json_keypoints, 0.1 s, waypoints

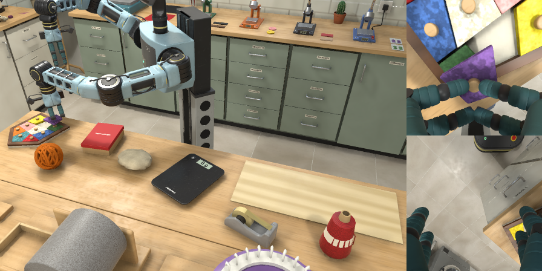R 473 -221 215, -1 0 -100, 0 100 0, 112, tips 19 -66 131, 19 66 131, -19 66 131, -19 -66 131. L 545 20 43, -5 0 -100, 1 -100 0, 9, tips 18 12 108, 19 -13 109, -19 -6 108, -19 7 108. Base. Camera 558 1412 851, -36 -73 -58, -89 45 0
{"right": {"points": [473.2, -220.5, 334.9, 472.5, -286.4, 215.0, 472.7, -154.7, 214.9], "thumb": [18.6, -65.9, 131.2], "index": [18.6, 65.7, 131.2], "middle": [-18.6, 65.7, 131.2], "ring": [-18.6, -65.7, 131.2]}, "left": {"points": [551.2, 20.0, 162.6, 544.9, 5.7, 42.7, 544.7, 34.6, 42.8], "thumb": [18.2, 12.1, 108.4], "index": [18.6, -12.9, 108.8], "middle": [-18.6, -6.4, 107.5], "ring": [-18.6, 6.6, 107.6]}, "base": [0.0, 0.0, 0.000]}

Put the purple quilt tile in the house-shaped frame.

{"right": {"points": [470.7, -221.0, 336.1, 470.3, -287.1, 216.2, 470.5, -155.4, 216.0]}, "left": {"points": [550.3, 18.3, 163.0, 543.9, 8.7, 43.1, 543.7, 28.7, 43.2], "thumb": [18.1, 9.8, 107.1], "index": [16.6, -9.0, 106.8], "middle": [-18.6, -5.0, 106.4], "ring": [-18.6, 5.3, 106.6]}, "base": [42.6, -28.0, 0.002]}
